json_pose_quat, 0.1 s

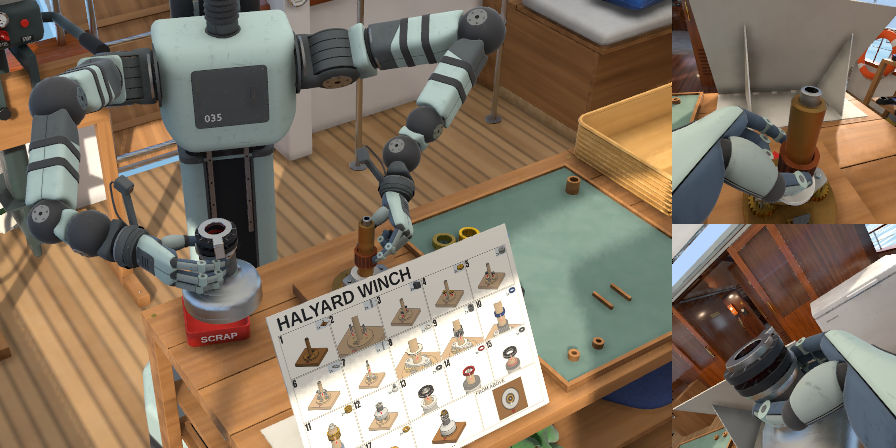R 676 -80 288, -4 100 -7, 100 5 0, 44, tips 12 11 104, 17 67 105, 3 68 105, -11 69 102. L 493 193 112, 34 -73 -60, -91 -42 0, 20, tips 12 -17 104, 15 -61 105, 6 -37 56, -8 -34 51. Base. Camera 1838 -141 1172, -79 16 -59, 20 98 0
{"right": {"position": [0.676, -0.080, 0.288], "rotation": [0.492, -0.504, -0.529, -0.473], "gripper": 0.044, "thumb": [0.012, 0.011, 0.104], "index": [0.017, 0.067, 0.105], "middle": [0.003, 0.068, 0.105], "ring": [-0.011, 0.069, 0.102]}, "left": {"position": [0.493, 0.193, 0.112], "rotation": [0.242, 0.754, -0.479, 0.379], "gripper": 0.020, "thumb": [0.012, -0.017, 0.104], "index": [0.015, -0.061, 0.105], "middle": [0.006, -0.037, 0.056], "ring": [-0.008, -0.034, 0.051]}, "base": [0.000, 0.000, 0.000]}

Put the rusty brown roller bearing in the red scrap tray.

{"right": {"position": [0.675, -0.080, 0.290], "rotation": [0.492, -0.503, -0.530, -0.474], "gripper": 0.030, "thumb": [0.015, 0.049, 0.092], "index": [0.017, 0.045, 0.100], "middle": [0.003, 0.055, 0.101], "ring": [-0.011, 0.062, 0.101]}, "left": {"position": [0.493, 0.192, 0.162], "rotation": [0.241, 0.753, -0.479, 0.380], "gripper": 0.005, "thumb": [0.014, -0.030, 0.102], "index": [0.014, -0.047, 0.103], "middle": [0.006, -0.037, 0.055], "ring": [-0.008, -0.034, 0.049]}}
